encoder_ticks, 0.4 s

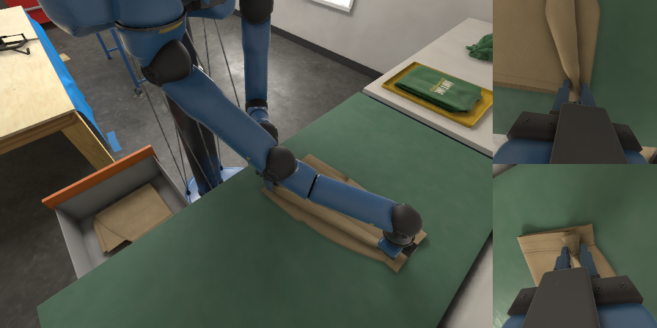R joints -3 50 42 9 -73 23, 767 -152 257, 31 16 -94, -32 -91 -26, 23. L joints -56 7 113 -8 -105 34, 345 -121 256, 25 -12 -96, -33 -94 3, 23. Torso joints 616. Base. Camera 501 -555 970, -32 52 -79, 86 51 -2
2018,2612,2521,2148,1221,2306,23,1410,2123,3328,1953,852,2430,23,616,0,0,2048

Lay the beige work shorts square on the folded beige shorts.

2014,2603,2545,2104,1199,2315,48,1413,2126,3328,1985,862,2445,48,617,0,0,2048
